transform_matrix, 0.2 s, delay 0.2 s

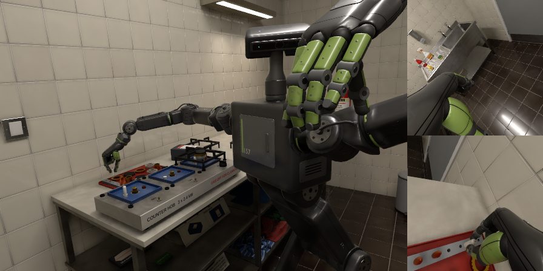R 441 -667 943, 0 -1 -100, 95 -31 0, 0, tips 15 36 124, 16 57 126, 7 44 64, -10 41 57, -22 41 52. L 326 426 1302, 0 0 -100, -100 0 0, 96, tips 15 12 123, 21 -106 124, 4 -106 125, -13 -107 122, -28 -104 102. Base. Camera 598 635 1350, -44 -87 -21, -88 46 -6
right matrix: 0.313 0.950 -0.004 0.441 0.950 -0.313 -0.006 -0.667 -0.007 -0.002 -1.000 0.943; gripper: 0.000; thumb: 0.015 0.036 0.124; index: 0.016 0.057 0.126; middle: 0.007 0.044 0.064; ring: -0.010 0.041 0.057; little: -0.022 0.041 0.052
left matrix: 0.000 -1.000 -0.001 0.326 -1.000 0.000 0.000 0.426 0.000 0.001 -1.000 1.302; gripper: 0.096; thumb: 0.015 0.012 0.123; index: 0.021 -0.106 0.124; middle: 0.004 -0.106 0.125; ring: -0.013 -0.107 0.122; little: -0.028 -0.104 0.102
base: 0.000 0.000 0.000

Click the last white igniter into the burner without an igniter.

right matrix: 0.106 0.994 -0.003 0.396 0.994 -0.106 -0.001 -0.607 -0.001 -0.003 -1.000 0.982; thumb: 0.017 0.048 0.120; index: 0.018 0.046 0.122; middle: 0.007 0.045 0.063; little: -0.022 0.042 0.051
left matrix: 0.000 -1.000 0.000 0.325 -1.000 0.000 -0.001 0.427 0.001 0.000 -1.000 1.302
